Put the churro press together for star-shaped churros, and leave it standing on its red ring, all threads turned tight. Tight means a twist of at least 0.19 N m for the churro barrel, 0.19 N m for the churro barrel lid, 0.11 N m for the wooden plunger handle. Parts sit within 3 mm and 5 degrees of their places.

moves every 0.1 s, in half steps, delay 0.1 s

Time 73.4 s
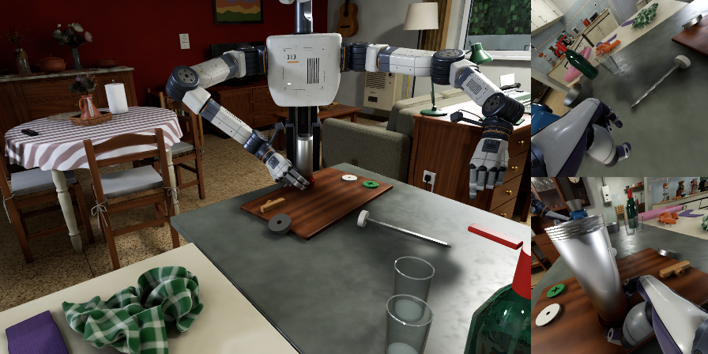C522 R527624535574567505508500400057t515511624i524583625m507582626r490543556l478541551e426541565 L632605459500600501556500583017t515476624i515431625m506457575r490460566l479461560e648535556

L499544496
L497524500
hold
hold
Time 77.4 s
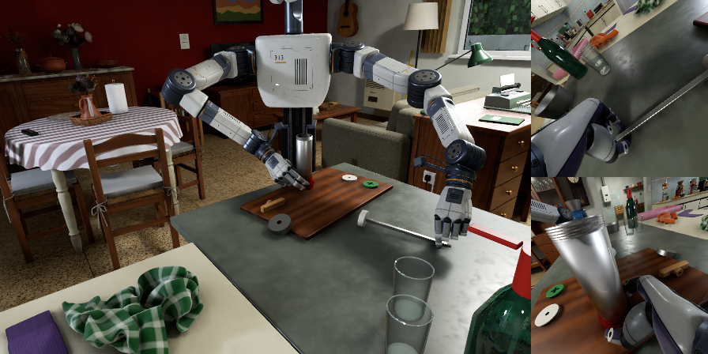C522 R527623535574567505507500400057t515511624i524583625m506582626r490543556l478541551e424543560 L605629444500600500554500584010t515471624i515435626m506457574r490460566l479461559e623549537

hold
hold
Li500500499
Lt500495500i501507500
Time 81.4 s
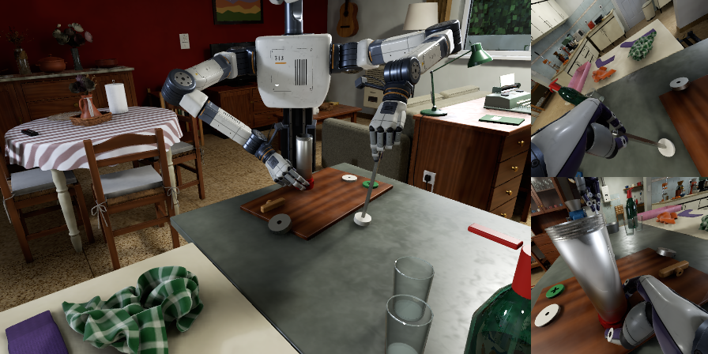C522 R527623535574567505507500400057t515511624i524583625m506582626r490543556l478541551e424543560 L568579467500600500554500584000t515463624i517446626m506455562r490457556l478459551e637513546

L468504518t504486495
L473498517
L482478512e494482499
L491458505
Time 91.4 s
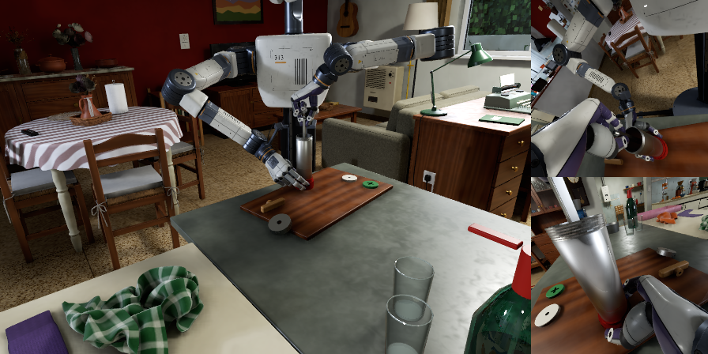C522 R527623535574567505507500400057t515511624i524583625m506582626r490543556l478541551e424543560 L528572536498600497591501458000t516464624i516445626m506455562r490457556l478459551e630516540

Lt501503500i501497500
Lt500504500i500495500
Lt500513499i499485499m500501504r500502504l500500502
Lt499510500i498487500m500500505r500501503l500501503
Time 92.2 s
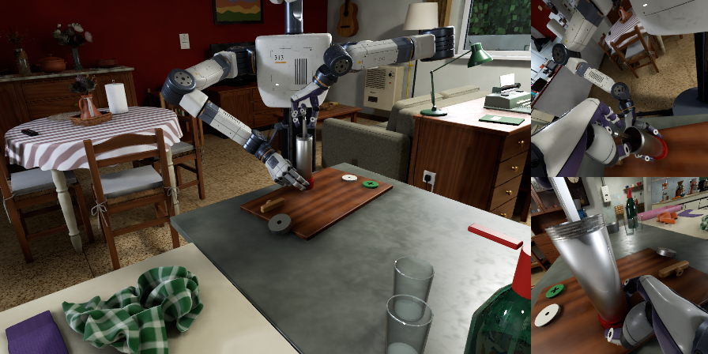C522 R527623535574567505507500400057t515511624i524583625m506582626r490543556l478541551e424543560 L528572536498600497591501458018t515476624i515430626m506456570r490459562l479461556e630516539

Lm500500502r500500502l500500502
hold
Lm500500502r500501501
Lr500501501
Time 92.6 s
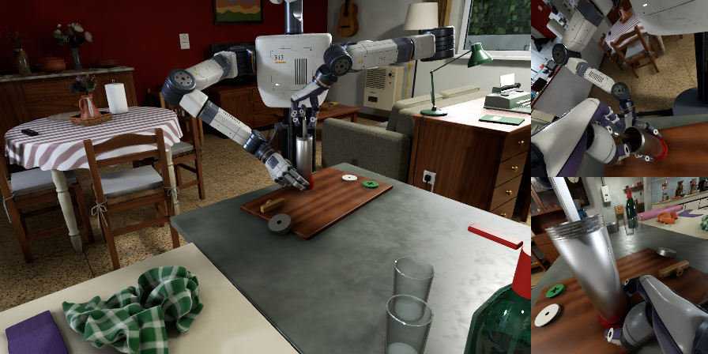C522 R527623535574567505507500400057t515511624i524583625m506582626r490543556l478541551e424543560 L528572536498600497591501458018t515476624i515430626m506456573r490458565l478461559e630516539

Lt500503500i500497500
L500486500t500515500i500485500r500501501
L502468499t500524500i500477500
L495450488499492498500t500520500
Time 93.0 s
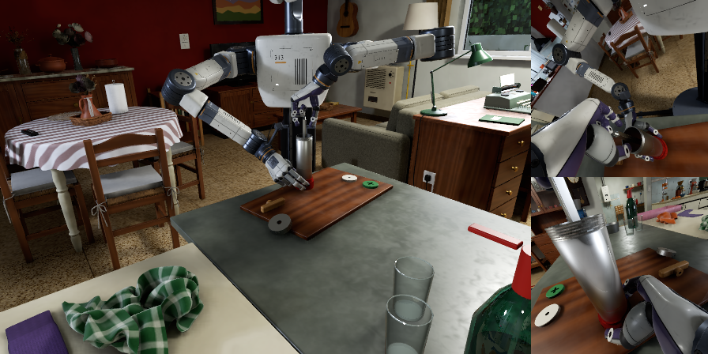C522 R527623535574567505507500400057t515511624i524583625m506582626r490543556l478541551e424543560 L528570536498600497591501458030t515484625i515422626m506456574r490460566l478461559e630515540

L490446475496478495500
L478470451492460494500e480456498
L467506429491442492500e467456491
L460530414492434491500e448460481
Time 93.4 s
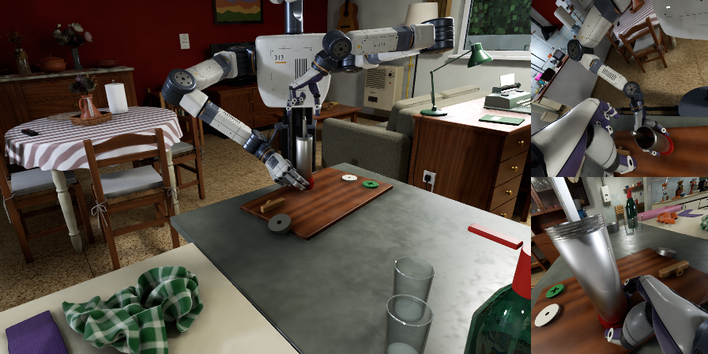C522 R527623535574567505507500400057t515511624i524583625m506582626r490543556l478541551e424543560 L526562530501600494596497473053t515499625i515407626m506456574r490460566l478461559e628509540

L458542408491434489500e434464474
L459548407491438489500e422470471
L458552408494440489500e413480470
L458556408495442488500e405492469
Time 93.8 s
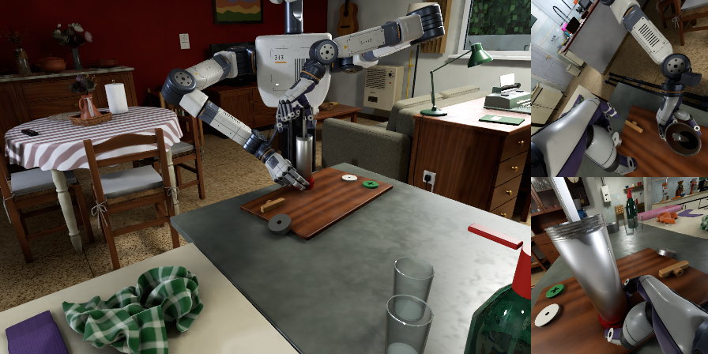C522 R527623535574567505507500400057t515511624i524583625m506582626r490543556l478541551e424543560 L517571509514599493596488525053t515500625i515407626m506456574r490460566l478461559e610501533

L461560408495442488500e401504470
L462564410497444490500e397514473
L463566411498444488500
L464568413500444487500e396554477
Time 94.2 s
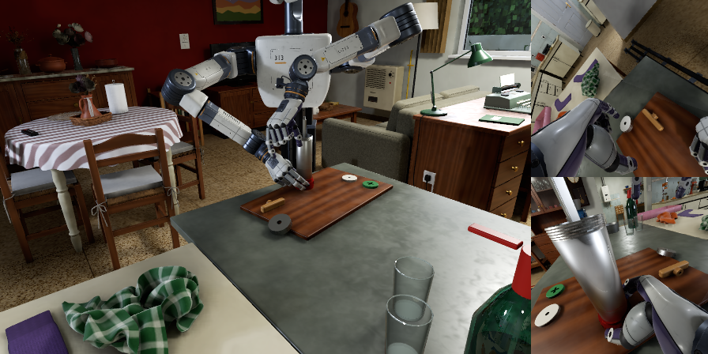C522 R527623535574567505507500400057t515511624i524583625m506582626r490543556l478541551e424543560 L511582493523597499580482557053t515500625i515407626m506456574r490460566l478461559e594502528

L466572414501444489500e399576482
L471574420502444490500e396580490
L476570429504446489500
L479564440502450490500
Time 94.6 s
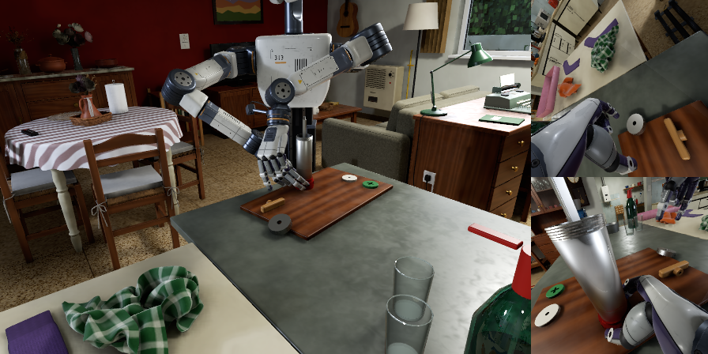C522 R527623535574567505507500400057t515511624i524583625m506582626r490543556l478541551e424543560 L503598473529595514544474586053t515500625i515407626m506456574r490460566l478461559e566520525

Re498502501 L483556454502460493500e410584520
L488552463502466493500e413590530
L498550478502476496500e436574527
L506546498500488497500e476548512
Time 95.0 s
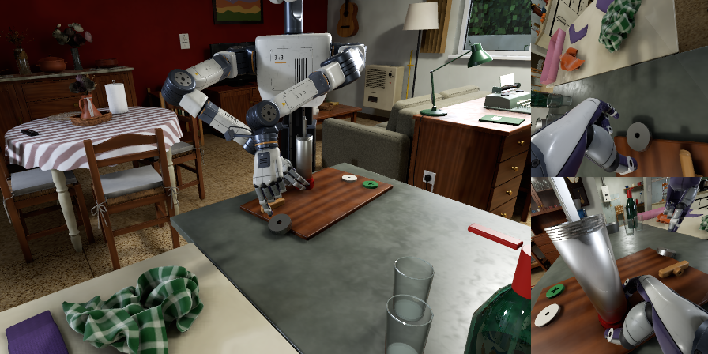C522 R527623535574567505507500400057t515511624i524583625m506582626r490543556l478541551e424543560 L500609464528593525517470594053t515500625i515407626m506456574r490460566l478461559e549537530

L510532502
L505516503500500500500
hold
hold
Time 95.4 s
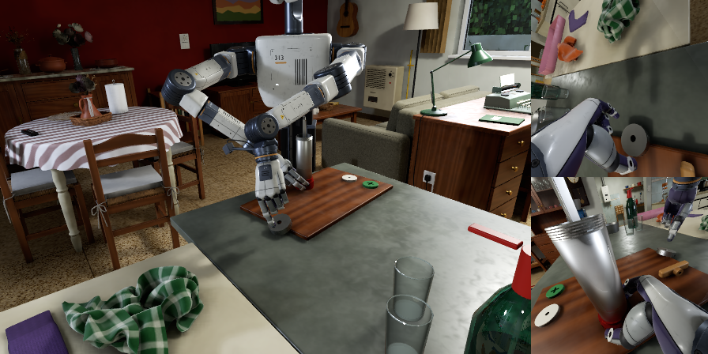C522 R527623535574567505507500400057t515511624i524583625m506582626r490543556l478541551e424543560 L501614464528592526514469594053t515500625i515407626m506456574r490460566l478461559e549540530

hold
L500500500t500501500i500499500m500501502
Lt500503500i502495500m499499514
Lt500508500i506491500m498489535
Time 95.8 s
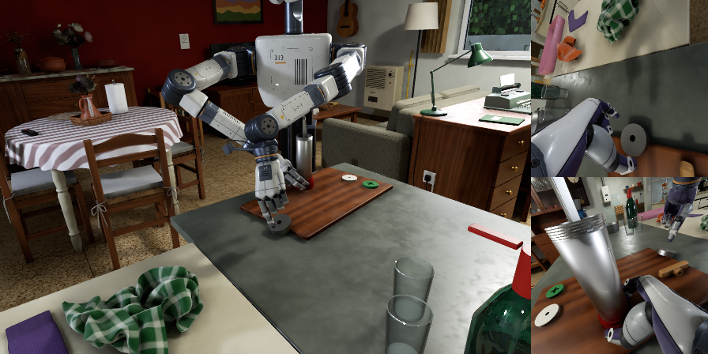C522 R527623535574567505507500400057t515511624i524583625m506582626r490543556l478541551e424544560 L501614464528592526514469594054t515500625i515406626m506457575r490460566l478461559e549540530

Lt500510499i506491500m499458547
Lt500509499i506493499m501445536
Lm502450516
Lm501472502
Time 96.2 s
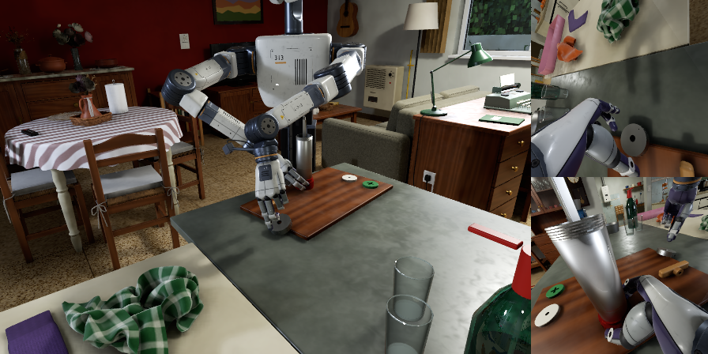C522 R527623535574567505507500400057t515511624i524583625m506582626r490543556l478541551e424544560 L501614464528592526514469594085t515510624i521397625m505422623r490460566l478461559e549540530

hold
hold
Lm500499500
hold
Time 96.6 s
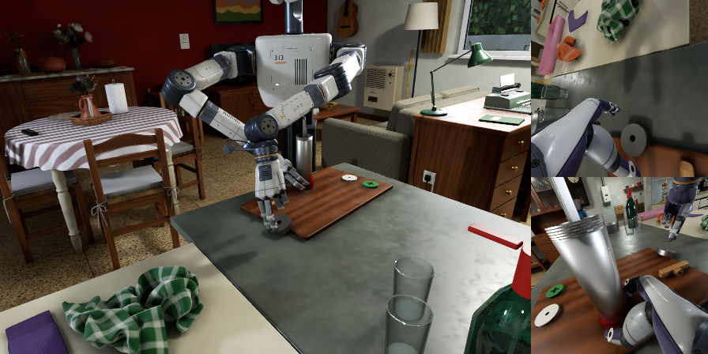C522 R527623535574567505507500400057t515511624i524583625m506582626r490543556l478541551e424544560 L501614464528592526514469594096t515512623i523395624m506394625r490460566l478461559e549540530

hold
hold
L504516505t500489502i500510501m500508500
L509530508i500512501m500512500e516524497
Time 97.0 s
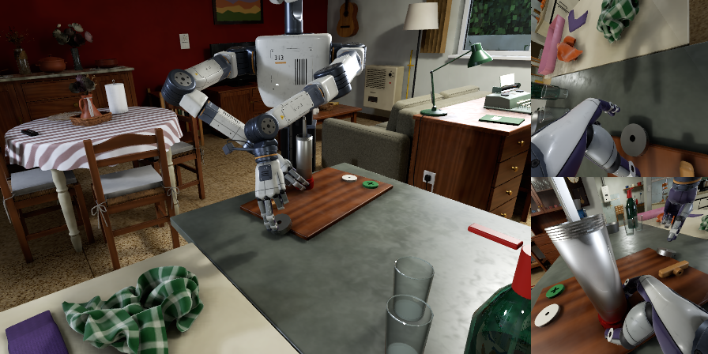C522 R527623535574567505507500400057t515511624i524583625m506582626r490543556l478541551e424544560 L501614464528592526514469594096t515512623i523395624m506394625r490460566l478461559e549540530

L510534510i501506500m500511500e519528498
L509528508t500495500i501503500m500505500e513522497
L505524506t500498500i500501500m501500500e508516501
L507520505t500490501i500506501m500504500r500499498l501500499e510516500
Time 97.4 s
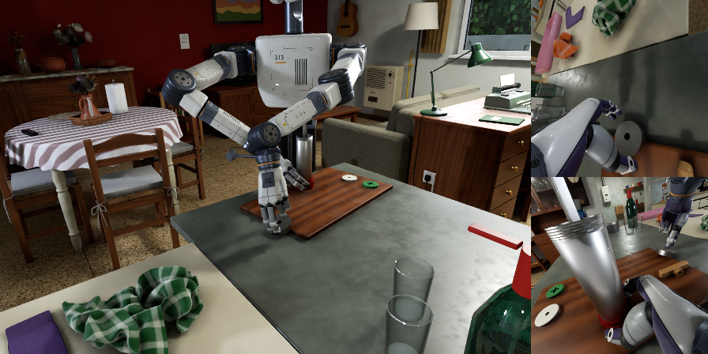C522 R527623535574567505507500400057t515511624i524583625m506582626r490543556l478541551e424543560 L503621466528592526514469594080t515500625i524405625m506406625r490460566l478461559e553545530

L507518505t500496500i500502500m500503500r500499500l501500500e510514500
L505514503t500501500i500500499m500501500l500500501e507512499
Li500498499r500500501
hold
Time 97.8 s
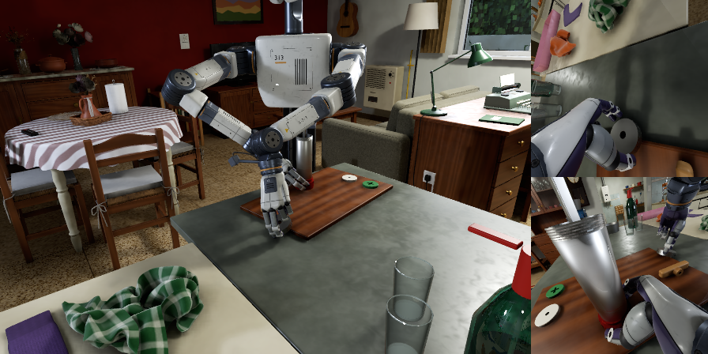C522 R527623535574567505507500400057t515511624i524583625m506582626r490543556l478541551e424544560 L504624467528592526514469594072t515496625i524408626m506408625r490459566l479461559e554547530

hold
Lt500497500i500507501m500505500
hold
Li500506500m500505500
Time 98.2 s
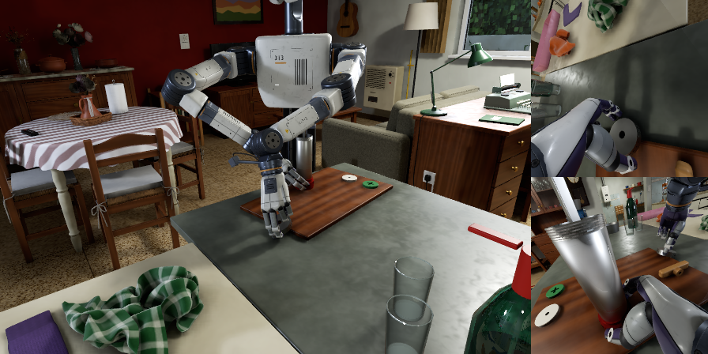C522 R527623535574567505507500400057t515511624i524583625m506582626r490543556l478541551e424544560 L504625467528592526514469594073t515498625i524410626m506409625r490459566l478461560e554548530

Lt500497500i500503500m500505500
Li500504500m500505500
Lt500497500i500505500m500505500
Lt500497500m500505500
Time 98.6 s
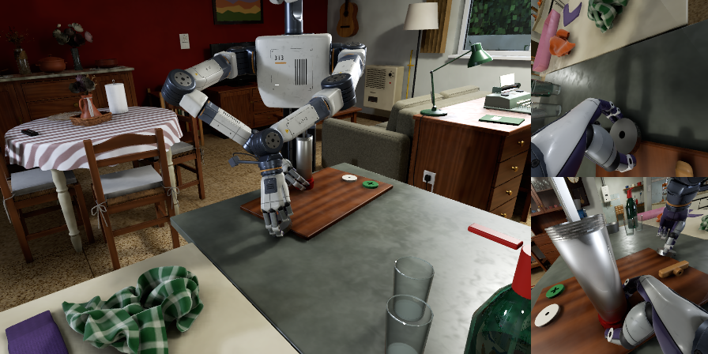C522 R527623535574567505507500400057t515511624i524583625m506582626r490543556l478541551e424544560 L504625467528592526514469594064t515495625i524416626m506415625r490459566l478461560e554548530

Lt500497500i500505500m500505500
Lt500501500i500500499m500501500
Lt500492500i500504500m500503499r500500499l501500499
Lt500482499i499507499m500507498r500500497l501500497
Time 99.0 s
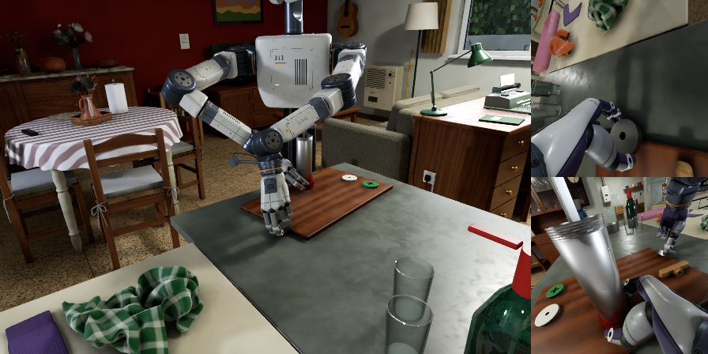C522 R527623535574567505507500400057t515511624i524583625m506582626r490543556l478541551e424544560 L504625467528592526514469594061t515494625i524419625m506419626r490459566l478461560e554548530

Lt501475497i499511499m500510497
Lt501477498m500510498r500500497
Lt502476497i499513499m500513498r500500497l500500498
Ll500500498
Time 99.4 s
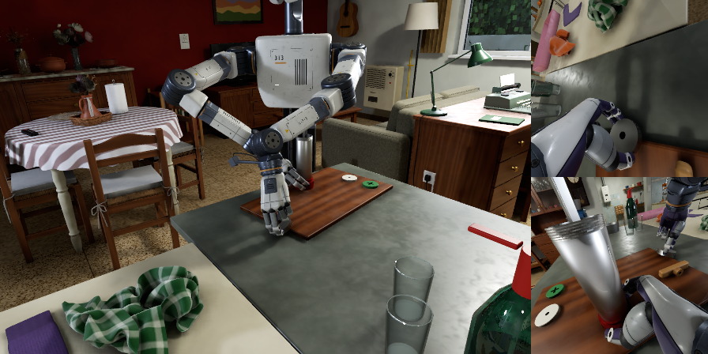C522 R527623535574567505507500400057t515511624i524583625m506582626r490543556l478541551e424544560 L504625467528592526514469594057t515491625i524419625m506419625r490460563l479461557e554548530

Lr500500497l500500498
Lr500500497l501499498
L497492500
L493476495r500499497l500499498e496498501
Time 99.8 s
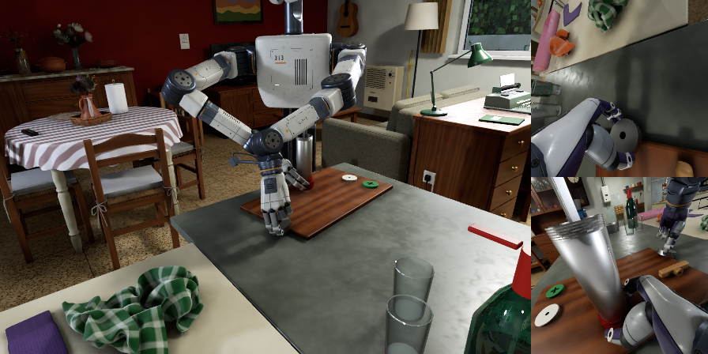C522 R527623535574567505507500400057t515511624i524583625m506582626r490543556l478541551e424544560 L504624467528592526514469594057t515492625i524420626m506420626r490460559l479460554e554548530

L492450496498504501500
L496426508497510503500
L504406517495518507500i498513498r499499499l500499498
L509398526494522508500
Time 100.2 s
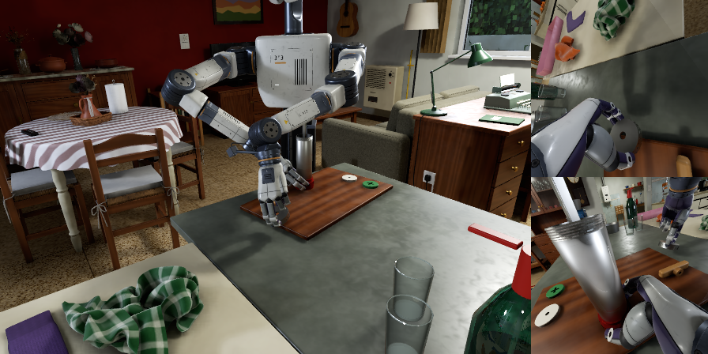C522 R527624535574567505507500400057t515511624i524583625m506582626r490543556l478541551e424544560 L503613468528593523519471594057t515492625i524420626m506420626r491459557l479459552e563541526

L511396532494526508500
L511398538495528509500r500499499
L514400543495530509500e580448494
L518400547493532511500e582446499
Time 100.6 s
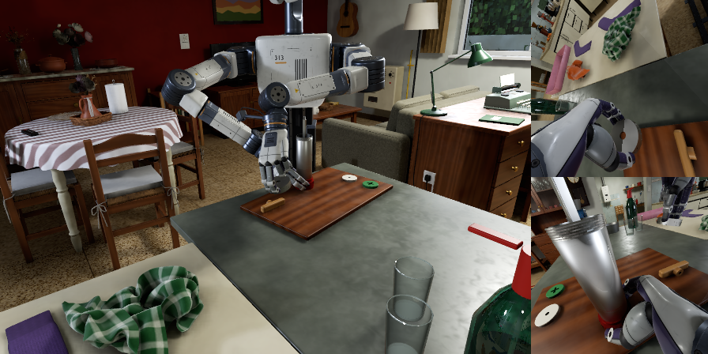C522 R527624535574567505507500400057t515511624i524583625m506582626r490543556l478541551e424544560 L505591474525596513538478590057t515492625i524420625m506420626r490458556l478458551e581530523

L519404552495534512500
L521408557496536514500
L527416564496538514500
L529422570497540515500
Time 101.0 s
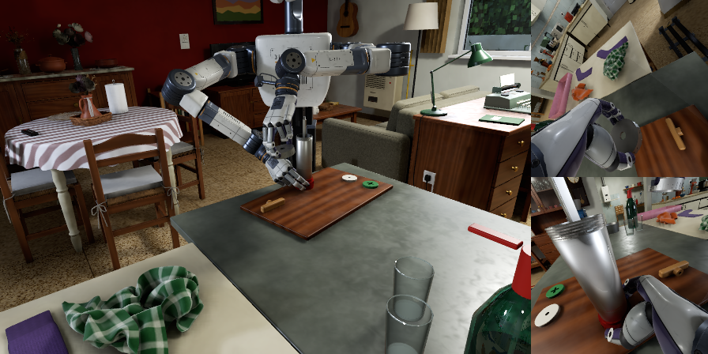C522 R527624535574567505507500400057t515511624i524583625m506582626r490543556l478541551e424543560 L508574484519598503558486580057t515492625i524420625m506420626r490458556l478458551e594524524

L532428577498544517500e591484526
L535438583500548518500
L537452586501550520500
L539466585502550522500
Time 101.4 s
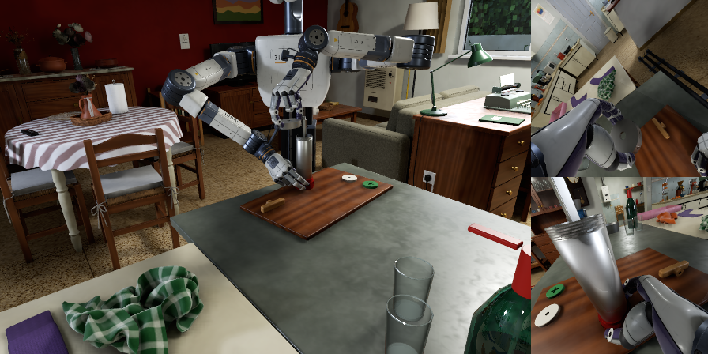C522 R527623535574567505507500400057t515511624i524583625m506582626r490543556l478541551e424543560 L515557502505600495584498554057t515492625i524420625m506420626r490458556l478458551e616522531

L539478585504550520500
L537490583507550521500
L535500577508550519500
L533510571511550520500e552536538
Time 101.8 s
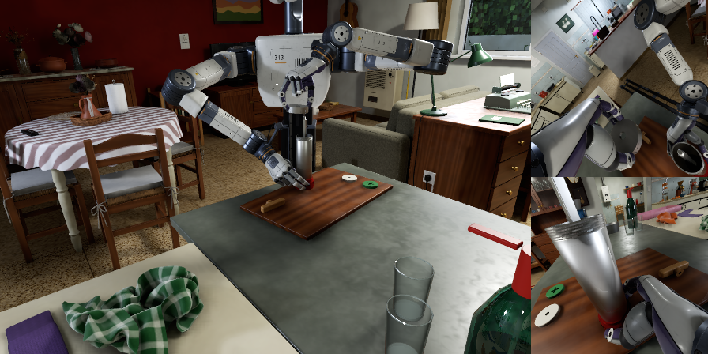C522 R527623535574567505507500400057t515511624i524583625m506582626r490543556l478541551e424543560 L523553519489599498597511521057t515492625i524420625m506420626r490458556l478458551e631529540

L530520568511550520500e542536535
L526526559511546517500
L518532544510536512500
L509536521
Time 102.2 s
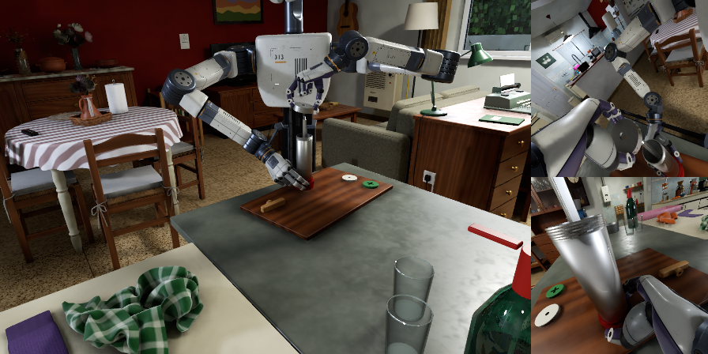C522 R527623535574567505507500400057t515511624i524583625m506582626r490543556l478541551e424543560 L528557534478597510597523489057t515492625i524420625m506420626r490458556l478458551e638536546

L502528506504506502500
L500514500
hold
hold
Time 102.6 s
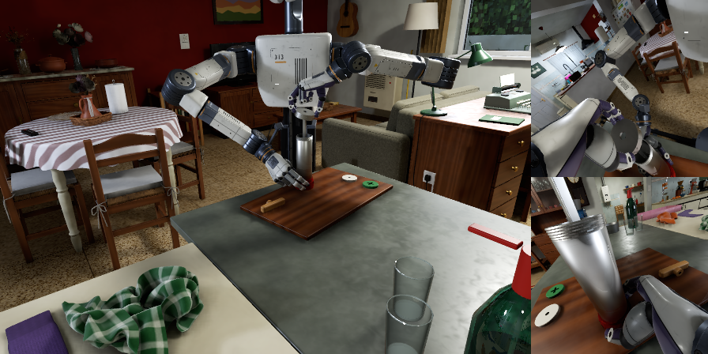C522 R527623535574567505507500400057t515511624i524583625m506582626r490543556l478541551e424543560 L529562535477597513596525485057t515492625i524420625m506420626r490458556l478458551e638538546

hold
L498502501
L497506500498500501500
L497510500
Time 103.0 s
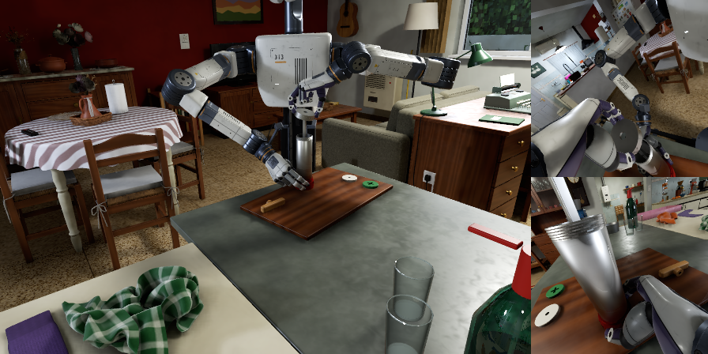C522 R527623535574567505507500400057t515511624i524583625m506582626r490543556l478541551e424543560 L529562535477597513596524485057t515492625i524420625m506420626r490458556l478458551e638538546

L500512500500500503500
L502512499
L503510497
L503510497
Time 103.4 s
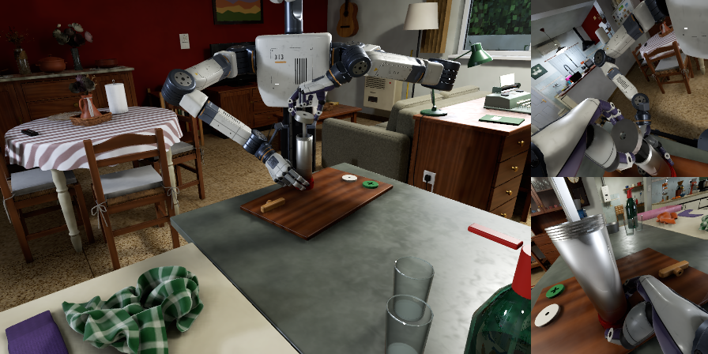C522 R527623535574567505507500400057t515511624i524583625m506582626r490543556l478541551e424543560 L529565535476596513595526484057t515492625i524420625m506420626r490458556l478458551e639540547

L502510499
L500506500
L498502501
hold
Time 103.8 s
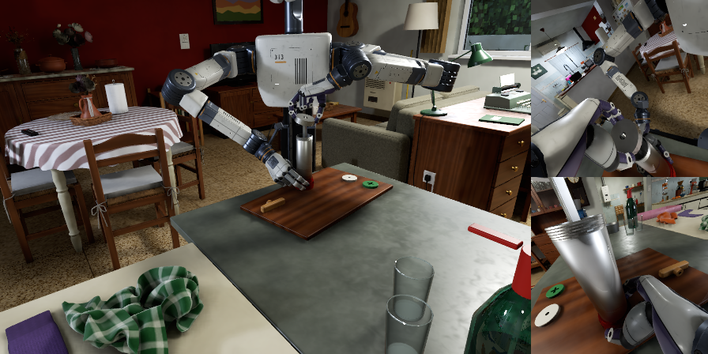C522 R527623535574567505507500400057t515511624i524583625m506582626r490543556l478541551e424543560 L529567535476596513595526484057t515492625i524420625m506420626r490458556l478458551e639541547

L497500503
L495500504
L494500502
L494502502496500495500
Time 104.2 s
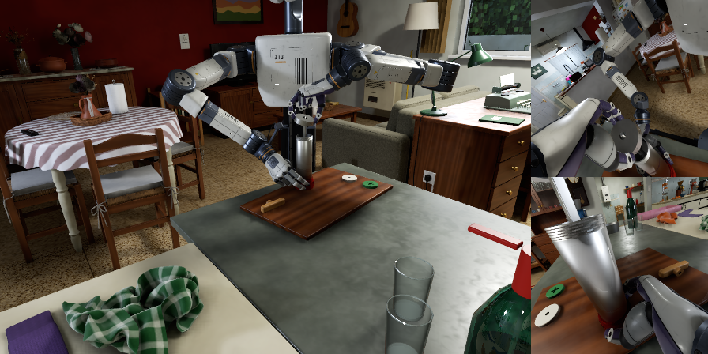C522 R527623535574567505507500400057t515511624i524583625m506582626r490543556l478541551e424543560 L528567535476596513595526484057t515492625i524420625m506420626r490458556l478458551e639541547

L495504504493500488500
L495506504490500482500
L495508504487500477500
L495510504485500476500
